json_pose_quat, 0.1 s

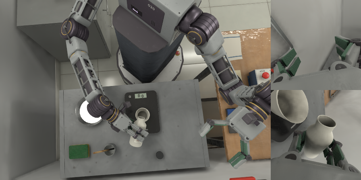R 536 336 134, -10 83 -54, 8 55 83, 56. L 419 539 428, 97 -8 -22, -8 -100 -1, 112. Camera 514 319 1071, -12 -13 -98, -65 76 -2
{"right": {"position": [0.536, 0.336, 0.134], "rotation": [0.063, -0.011, -0.879, -0.473], "gripper": 0.056}, "left": {"position": [0.419, 0.539, 0.428], "rotation": [0.022, 0.780, -0.036, 0.624], "gripper": 0.112}}

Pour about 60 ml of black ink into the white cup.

{"right": {"position": [0.533, 0.341, 0.133], "rotation": [0.022, 0.061, -0.876, -0.478], "gripper": 0.047}, "left": {"rotation": [0.022, 0.780, -0.036, 0.625]}}
